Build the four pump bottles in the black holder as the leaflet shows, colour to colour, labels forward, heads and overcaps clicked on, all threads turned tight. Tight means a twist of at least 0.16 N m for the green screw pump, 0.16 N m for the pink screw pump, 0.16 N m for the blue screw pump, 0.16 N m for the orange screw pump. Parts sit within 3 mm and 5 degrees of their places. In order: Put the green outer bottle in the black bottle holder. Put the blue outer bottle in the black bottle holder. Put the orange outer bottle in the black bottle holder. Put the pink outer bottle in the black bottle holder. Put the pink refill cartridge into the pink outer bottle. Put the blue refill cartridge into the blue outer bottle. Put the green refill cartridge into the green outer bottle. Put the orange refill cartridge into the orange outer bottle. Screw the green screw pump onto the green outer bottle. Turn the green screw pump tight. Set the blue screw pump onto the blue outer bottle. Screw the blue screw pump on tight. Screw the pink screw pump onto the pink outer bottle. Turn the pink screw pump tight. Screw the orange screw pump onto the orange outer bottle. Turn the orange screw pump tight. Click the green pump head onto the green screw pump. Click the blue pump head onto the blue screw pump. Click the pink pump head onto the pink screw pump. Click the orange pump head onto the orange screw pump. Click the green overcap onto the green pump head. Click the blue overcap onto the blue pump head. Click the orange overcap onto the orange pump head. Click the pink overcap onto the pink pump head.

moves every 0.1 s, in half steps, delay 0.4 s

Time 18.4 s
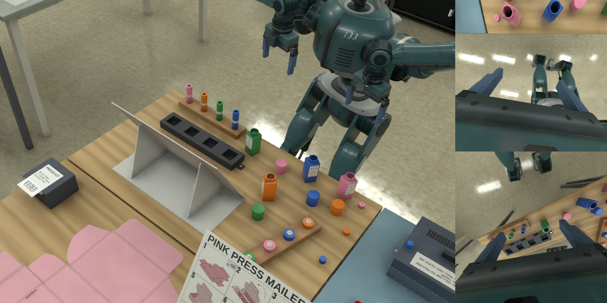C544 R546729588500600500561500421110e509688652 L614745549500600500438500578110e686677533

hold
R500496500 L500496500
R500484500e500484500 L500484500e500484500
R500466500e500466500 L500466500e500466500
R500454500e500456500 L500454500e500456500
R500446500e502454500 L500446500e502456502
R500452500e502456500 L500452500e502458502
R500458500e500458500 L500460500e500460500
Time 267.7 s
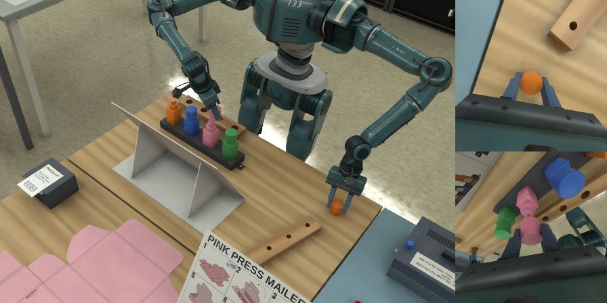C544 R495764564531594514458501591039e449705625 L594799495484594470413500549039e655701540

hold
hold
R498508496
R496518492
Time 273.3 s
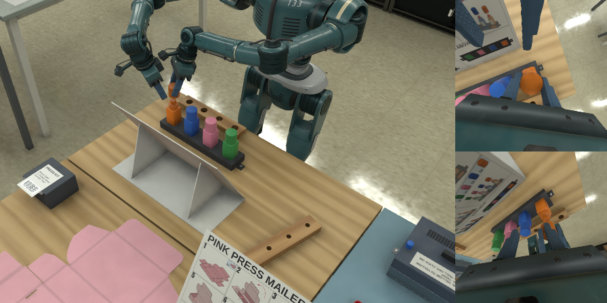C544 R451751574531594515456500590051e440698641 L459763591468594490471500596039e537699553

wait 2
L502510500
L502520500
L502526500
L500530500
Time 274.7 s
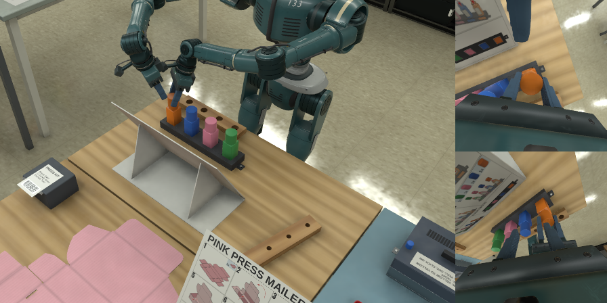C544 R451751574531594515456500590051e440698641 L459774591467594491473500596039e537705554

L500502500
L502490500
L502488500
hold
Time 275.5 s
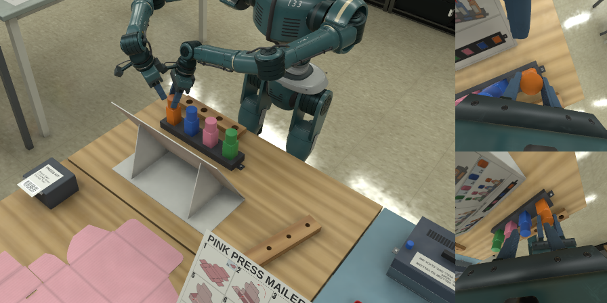C544 R451751574531594515456500590051e440698641 L459775591467594491473500596039e537705554

hold
hold
L500504500
L502510500500500500512
hold
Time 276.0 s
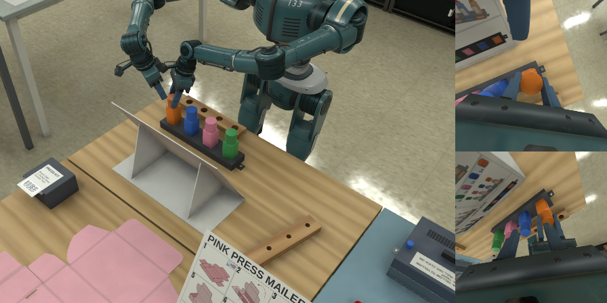C544 R451751574531594515456500590051e440698641 L459775591467594491473500596039e537705554

hold
hold
L500496500
L500470500
L502440500
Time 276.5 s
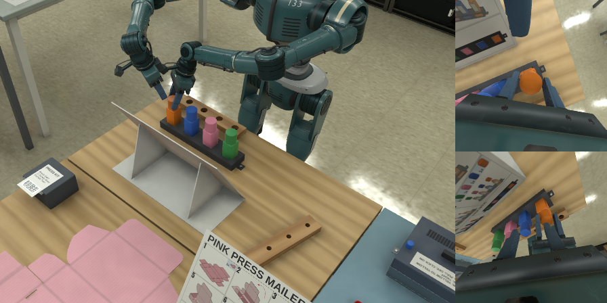C544 R451751574531594515456500590051e440698641 L459776591467594491473500596051e537706554

L518412497
L542400496
R500500500 L572412492
L593434487
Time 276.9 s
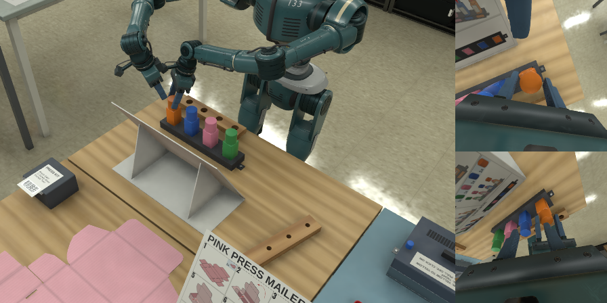C544 R451751574531594515456500590051e440698641 L459771591467594491473500596051e537702553

L587460488
L568476491
L536490496
hold
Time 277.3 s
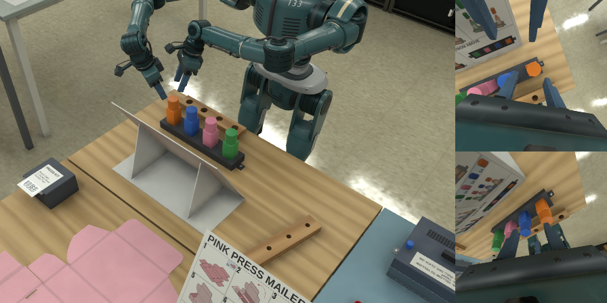C544 R451751574531594515456500590051e440698641 L468754590467594491473500596051e542693546

hold
hold
hold
hold
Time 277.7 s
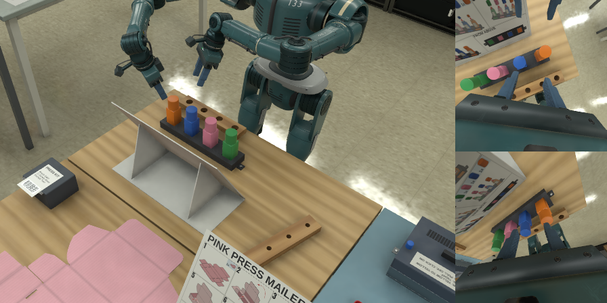C544 R451751574531594515456500590051e440698641 L482747588466594491473500596051e551688538

hold
hold
hold
hold
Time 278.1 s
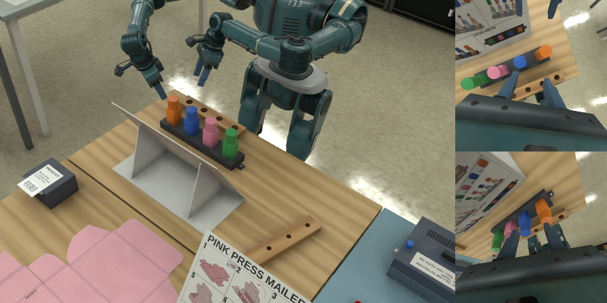C544 R451751574531594515456500590051e440698641 L482747588467594491473500596051e551688538

hold
hold
hold
hold
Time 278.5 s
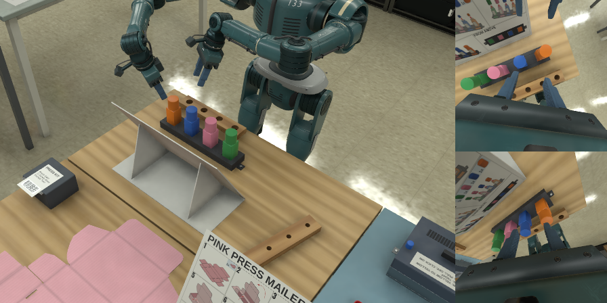C544 R451751574531594515456500590051e440698641 L482747588467594491473500596051e551688538

hold
hold
hold
hold
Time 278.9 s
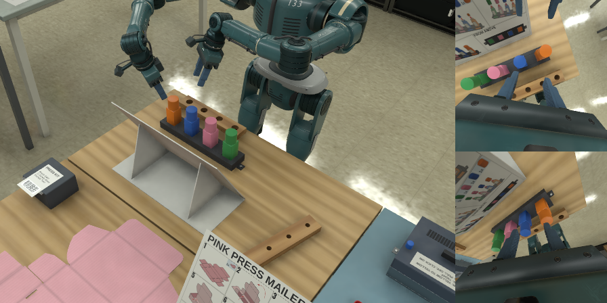C544 R451751574531594515456500590051e440698641 L482747588467594491473500596051e551688538

done
